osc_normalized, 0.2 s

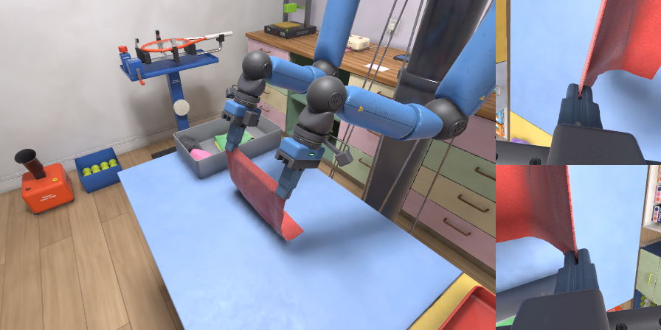R 549 -151 184, 43 4 -90, 89 10 44, 2. L 547 72 183, 43 2 -90, -90 -3 -43, 2. Base. Camera 850 402 607, -42 -66 -62, -83 56 -3

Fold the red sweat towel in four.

[0.088, 0.000, -0.094, -0.005, 0.038, 0.001, 1.00, 0.087, -0.004, -0.093, -0.008, 0.037, -0.001, 1.00, 0.000, 0.000, 0.000]
